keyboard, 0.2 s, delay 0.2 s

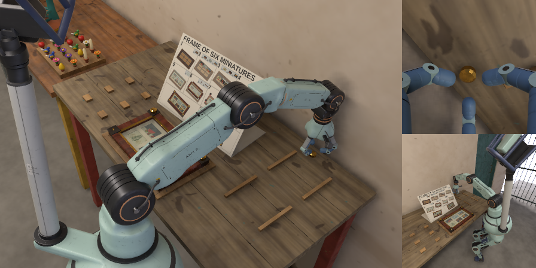R 413 1041 1020, 3 100 4, -92 1 40, 37, tips 0 -27 132, 23 13 133, -23 13 133. Base. Camera 1075, 1 69 72, 100 -1 0

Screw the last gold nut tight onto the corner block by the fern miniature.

> f9 w1
